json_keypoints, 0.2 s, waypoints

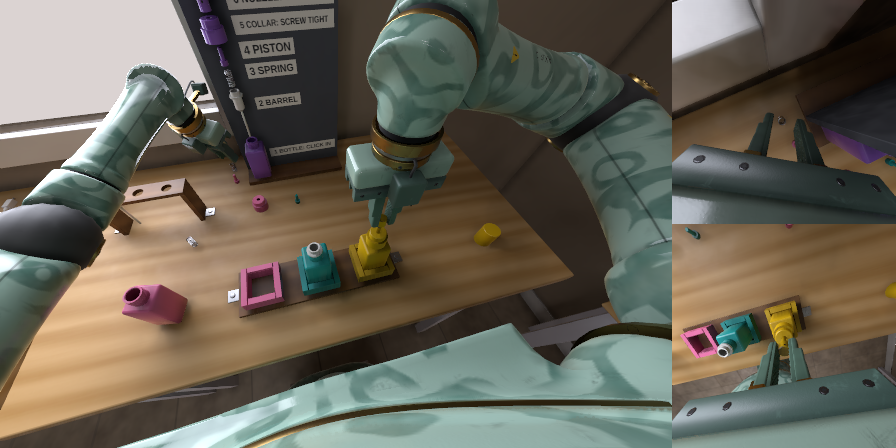R 340 -139 169, 0 0 -100, -5 -100 0, 14. L 709 139 57, 29 -22 -93, -60 -80 0, 30. Base. Camera 159 -18 445, 55 -14 -82, -25 -97 0
{"right": {"points": [340.0, -138.4, 288.9, 340.6, -121.7, 168.9, 338.8, -156.2, 169.0]}, "left": {"points": [674.1, 165.3, 169.0, 694.5, 118.6, 57.5, 724.2, 158.5, 57.4]}, "base": [0.0, 0.0, 0.000]}

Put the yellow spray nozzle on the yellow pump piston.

{"right": {"points": [340.5, -138.4, 283.5, 340.9, -129.0, 163.4, 339.8, -149.0, 163.5]}, "left": {"points": [674.1, 165.3, 168.9, 694.5, 118.6, 57.4, 724.3, 158.5, 57.3]}}
